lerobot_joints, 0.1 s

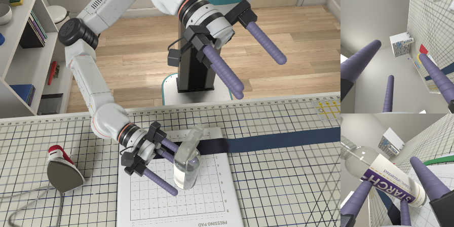R joints 46 54 133 89 132 31 98, 782 -210 139, 64 77 -6, 77 -64 0, 83. L joints 129 -8 68 79 -75 -124 62, 697 -89 367, 84 49 -25, -21 -13 -97, 100. Torso joints 732. Camera 951 -250 682, -53 3 -85, 8 100 -2
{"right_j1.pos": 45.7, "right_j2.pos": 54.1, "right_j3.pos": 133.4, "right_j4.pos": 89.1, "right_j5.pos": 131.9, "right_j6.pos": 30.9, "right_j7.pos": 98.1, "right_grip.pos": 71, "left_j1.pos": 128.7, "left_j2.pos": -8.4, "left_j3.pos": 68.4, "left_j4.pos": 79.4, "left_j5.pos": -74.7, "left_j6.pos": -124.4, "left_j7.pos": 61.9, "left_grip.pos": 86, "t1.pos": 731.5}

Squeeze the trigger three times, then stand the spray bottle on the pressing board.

{"right_j1.pos": 43.3, "right_j2.pos": 55.2, "right_j3.pos": 135.1, "right_j4.pos": 87.3, "right_j5.pos": 136.1, "right_j6.pos": 34.7, "right_j7.pos": 91.3, "right_grip.pos": 63, "left_j1.pos": 128.7, "left_j2.pos": -8.3, "left_j3.pos": 68.4, "left_j4.pos": 79.3, "left_j5.pos": -74.7, "left_j6.pos": -124.4, "left_j7.pos": 61.9, "left_grip.pos": 86, "t1.pos": 731.8}
